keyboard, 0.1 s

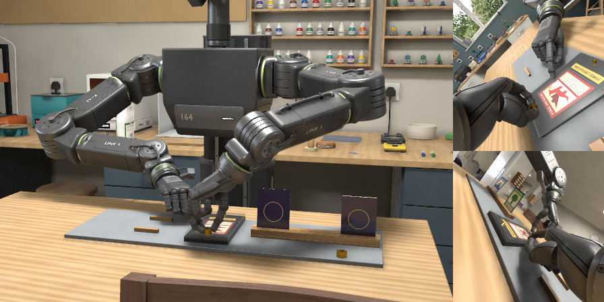R -79 349 1117, 20 89 -41, 38 -45 -81, 0, tips 28 65 79, 24 92 102, 4 34 54, -8 32 50, -19 31 46. L -33 318 1001, 1 100 0, 98 -1 -20, 8, tips 18 -30 103, 20 -53 105, 4 -49 104, -8 -35 47, -18 -35 43. Base. Camera 354, 0 17 99, 100 0 0

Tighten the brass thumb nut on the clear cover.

L> x8 thumb -1 -1 1
